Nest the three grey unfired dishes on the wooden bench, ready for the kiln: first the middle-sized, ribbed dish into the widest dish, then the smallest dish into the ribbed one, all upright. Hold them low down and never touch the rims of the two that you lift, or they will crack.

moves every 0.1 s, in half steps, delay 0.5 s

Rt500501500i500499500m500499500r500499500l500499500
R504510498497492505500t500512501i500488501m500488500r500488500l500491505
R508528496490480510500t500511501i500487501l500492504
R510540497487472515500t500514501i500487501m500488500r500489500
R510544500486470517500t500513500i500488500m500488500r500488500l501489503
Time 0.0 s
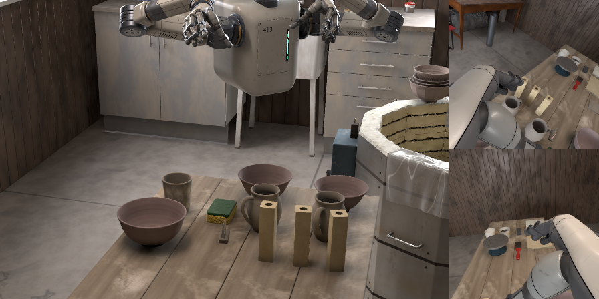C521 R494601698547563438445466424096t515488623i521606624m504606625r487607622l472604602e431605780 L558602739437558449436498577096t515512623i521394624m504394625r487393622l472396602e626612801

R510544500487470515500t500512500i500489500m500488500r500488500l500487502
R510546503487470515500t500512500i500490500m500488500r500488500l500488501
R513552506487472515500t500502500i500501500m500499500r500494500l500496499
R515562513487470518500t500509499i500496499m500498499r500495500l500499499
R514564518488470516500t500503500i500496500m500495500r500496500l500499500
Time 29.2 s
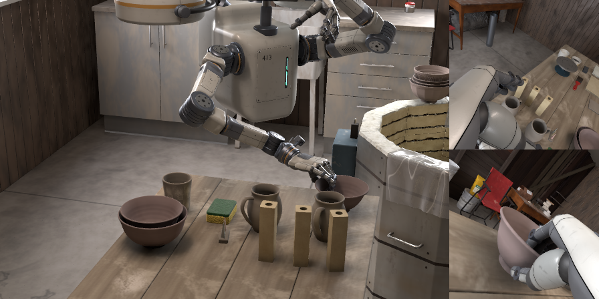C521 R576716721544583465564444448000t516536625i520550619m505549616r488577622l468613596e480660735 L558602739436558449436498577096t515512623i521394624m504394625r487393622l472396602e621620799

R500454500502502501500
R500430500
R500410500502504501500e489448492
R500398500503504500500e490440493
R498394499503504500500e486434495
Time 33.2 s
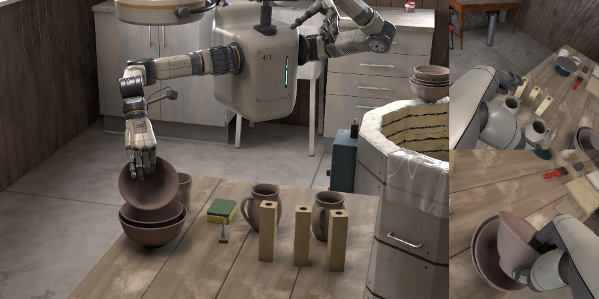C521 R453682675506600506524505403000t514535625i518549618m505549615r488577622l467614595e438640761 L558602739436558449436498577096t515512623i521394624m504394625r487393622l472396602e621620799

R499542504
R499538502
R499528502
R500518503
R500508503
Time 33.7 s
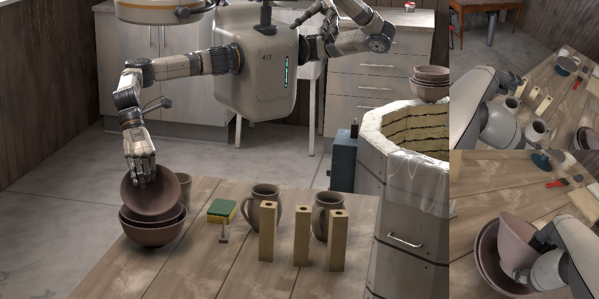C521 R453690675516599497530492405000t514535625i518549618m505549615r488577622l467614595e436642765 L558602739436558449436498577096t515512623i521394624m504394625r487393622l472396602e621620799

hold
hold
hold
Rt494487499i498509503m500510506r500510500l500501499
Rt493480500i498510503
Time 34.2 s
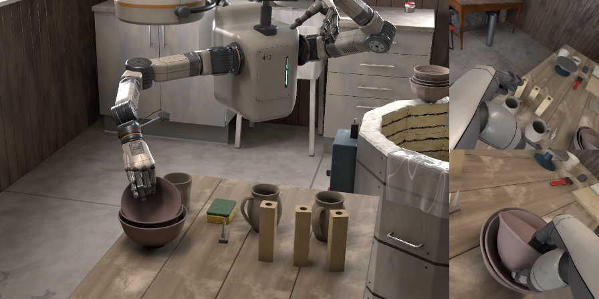C521 R453697675517599496530491405000t514535625i518549618m505549615r488577622l467614595e436642765 L558602739436558449436498577096t515512623i521394624m504394625r487393622l472396602e621620799

Rt491471500i498510504m500510506
Rt493470499i499512504m499510505r500503499
R500502500t494472495i501506502m500504503
Rt496475493i502502502m500501503
Rt497476490i503498501
Rt498481491i503498501m500498501
Ri502500501
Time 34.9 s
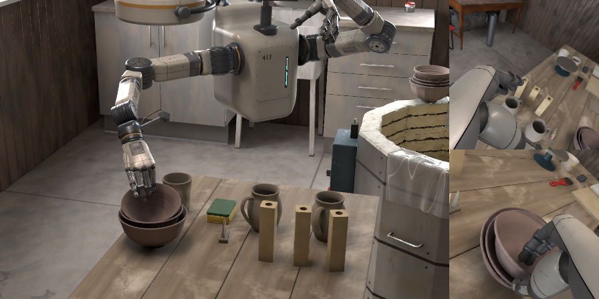C521 R453697676517599496530491405027t507516625i517557621m504558621r487586622l467614595e436642765 L558602739436558449436498577096t515512623i521394624m504394625r487393622l472396602e621620799

hold
Ri501500501
Rt499498498
R500496500t506511506i501517501m500516501r500504500l502490507
R497478500t516519511i500535501m500539501r500516500l504492506
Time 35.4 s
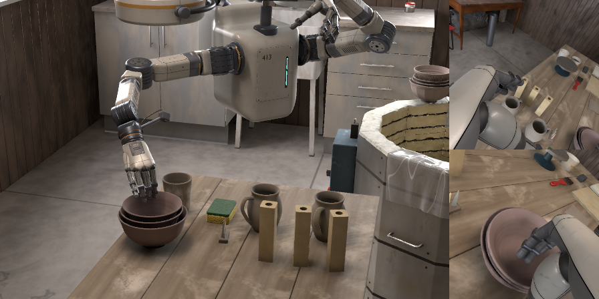C521 R453697676517599496530491405071t500476616i519562624m504562625r487587621l467614595e436642766 L558602739436558449436498577096t515512623i521394624m504394625r487393622l472396602e621620799

R495458504t515513509i500539499m500538501r500519500l504493505
R500448514497504500500r500514500e490514525
R504452525493508500500i500512497m500512498
R505466528486516502500
R504480525481522506500
R508484523477524505500
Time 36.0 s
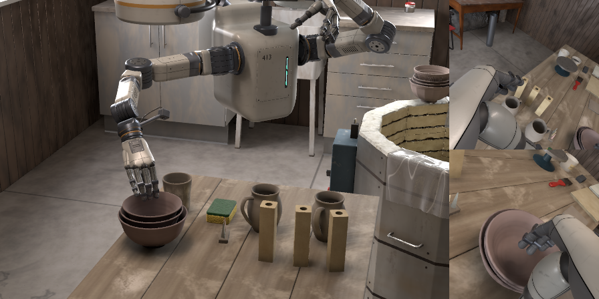C521 R453694676516599496530491405087t509485621i521588628m504587628r487597622l470605602e435642766 L558602739436558449436498577096t515512623i521394624m504394625r487393622l472396602e621620799

R510486524477524505500
R510486527479522505500
R511486530478522504500
R512486531477524505500
R512488531478524507500
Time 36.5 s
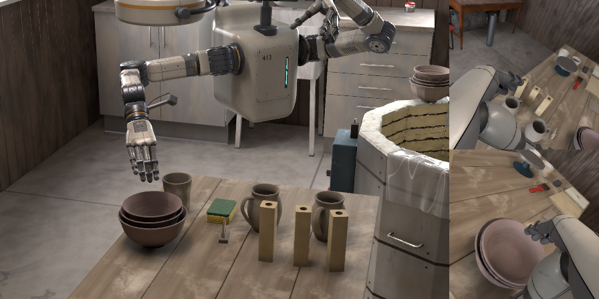C521 R454684682511597479515477404096t515488623i521606624m504606625r487607622l472605602e430647781 L558602739436558449436498577096t515512623i521394624m504394625r487393622l472396602e621620799

R514488529477524505500
R512488531477524505500e510542524
R511486530477524505500e512546521
R512486528478524507500
R512488528478524507500
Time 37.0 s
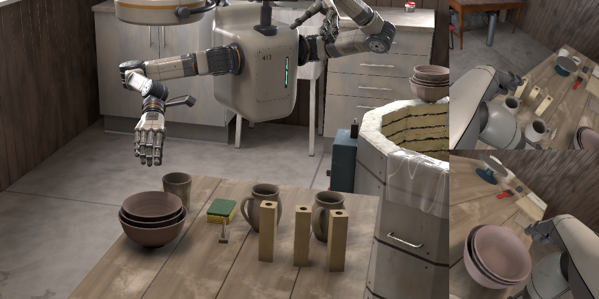C521 R456680689499590457496457410096t515488623i521606624m504606625r487607622l472605602e428652793 L558602739436558449436498577096t515512623i521394624m504394625r487393622l472396602e621620799

R512488528479522505500
R507492517488512504500
R502496504496504502500
hold
hold
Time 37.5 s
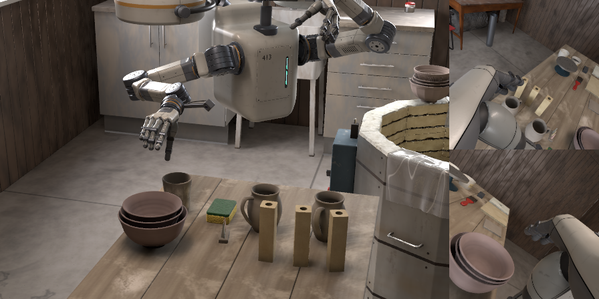C521 R459676696484580442480440423096t515488623i521606624m504606625r487607622l472605602e430661798 L558602739436558449436498577096t515512623i521394624m504394625r487393622l472396602e621620799

R500500500
hold
hold
R500502500
hold
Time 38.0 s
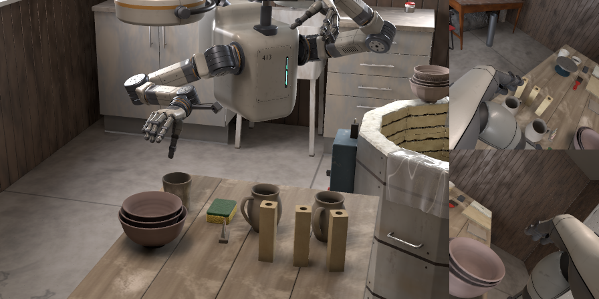C521 R460674699478574437475433430096t515488623i521606624m504606625r487607622l472605602e432664798 L558602739436558449436498577096t515512623i521394624m504394625r487393622l472396602e621620799

hold
hold
hold
hold
hold
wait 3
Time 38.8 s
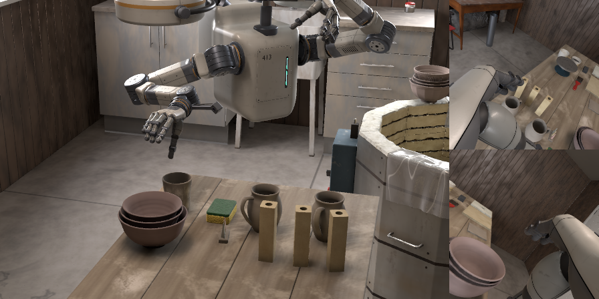C521 R460674699478575437475433430096t515488623i521606624m504606625r487607622l472605602e432664798 L558602739436558449436498577096t515512623i521394624m504394625r487393622l472396602e621620799

hold
hold
hold
hold
hold
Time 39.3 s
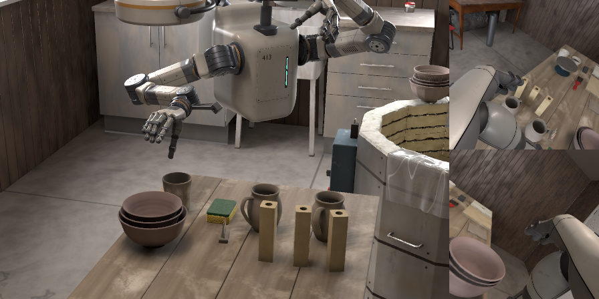C521 R460674699478575437475433430096t515488623i521606624m504606625r487607622l472605602e432664798 L558602739436558449436498577096t515512623i521394624m504394625r487393622l472396602e621620799

done
